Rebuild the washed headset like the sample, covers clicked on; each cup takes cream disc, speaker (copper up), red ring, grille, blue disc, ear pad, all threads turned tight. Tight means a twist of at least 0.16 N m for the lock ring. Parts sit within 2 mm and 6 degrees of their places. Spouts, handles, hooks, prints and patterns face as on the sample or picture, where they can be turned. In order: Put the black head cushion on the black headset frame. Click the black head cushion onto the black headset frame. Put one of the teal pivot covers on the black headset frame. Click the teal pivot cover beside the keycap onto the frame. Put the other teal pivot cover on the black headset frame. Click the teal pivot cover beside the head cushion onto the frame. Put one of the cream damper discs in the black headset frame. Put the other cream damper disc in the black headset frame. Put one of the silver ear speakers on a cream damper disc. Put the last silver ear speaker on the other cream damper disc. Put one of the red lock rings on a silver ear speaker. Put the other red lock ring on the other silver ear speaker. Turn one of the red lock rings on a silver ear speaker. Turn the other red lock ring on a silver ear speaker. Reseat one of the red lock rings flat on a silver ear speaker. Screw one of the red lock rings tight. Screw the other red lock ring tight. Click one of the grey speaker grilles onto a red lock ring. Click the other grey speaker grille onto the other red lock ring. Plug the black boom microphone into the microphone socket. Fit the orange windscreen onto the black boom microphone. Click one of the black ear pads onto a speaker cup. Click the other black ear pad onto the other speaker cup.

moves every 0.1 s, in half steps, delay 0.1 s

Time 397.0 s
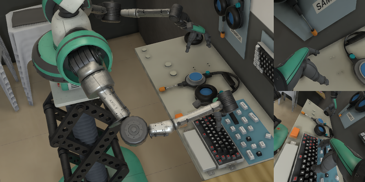C542 R552791527499600499505501600068t515505624i524589626m506588625r490540566l478539560e476750481 L548791655500599488410495456096t515510624i524396625m506396626r490460565l478461559e446753682

L496500628510452503500e491486518
L496498625510452503500e499486512
L497504620509452502500e504488508
L497510613509452502500e510488500
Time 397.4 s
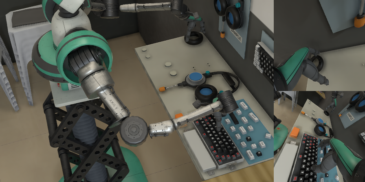C542 R552791527499600499505501600068t515505624i524589626m506588625r490540566l478539560e476750482 L547792678501600494428496431096t515510624i524396625m506396626r490460566l478461559e445750685

L498528582509458502500
L500542543509466502500
L500540513506478502500
L500524503503490500500
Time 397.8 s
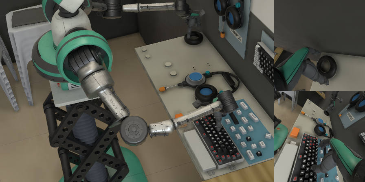C542 R552791527499600499505501600068t515505624i524589626m506588625r490540566l478539560e476750482 L547798693501600499450500413096t515510624i524396625m506396626r490460566l478461559e448750683

L500510500
L498504499500500500500
hold
hold
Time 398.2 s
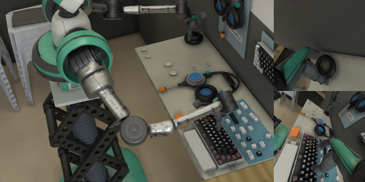C542 R552791527499600499505501600068t515505624i524589626m506588625r490540566l478539560e476750482 L547800693501600500453500412096t515510624i524396625m506396626r490460566l478461559e449750681

hold
L502512497t500502499i500498499m501497499
L502524497
L501530496m500498500
L500526497t500501500
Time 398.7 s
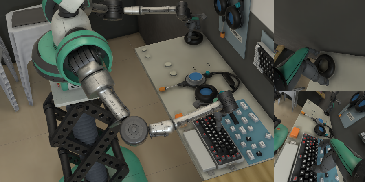C542 R552791527499600499505501600068t515505624i524589626m506588625r490540566l478539560e476750482 L547804693501600499452500412096t515511623i524398625m507394625r490460566l478461559e449751680

L498520499
L499510502
L500504500
Li500495498
